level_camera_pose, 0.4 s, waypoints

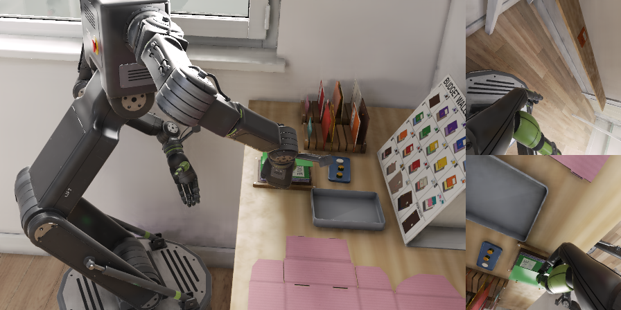R 169 758 1241, 23 25 94, -18 96 -21, 0, tips 15 41 124, 17 52 125, 7 45 63, -10 43 56, -22 42 51. L -113 1008 1490, 2 8 -100, -54 -84 -7, 96, tips 15 12 123, 21 -106 124, 4 -106 125, -13 -107 122, -28 -104 102. Base. Camera 1616, 2 51 86, 100 -3 0
R542690560523525594482596479000t500500500i500500500m500500500r500500500l500500500 L472752622502508400446416493096t500500500i500500500m500500500r500500500l500500500 B500500500

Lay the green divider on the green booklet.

R542690568522524595480596480000t503511496i502489496l501499501
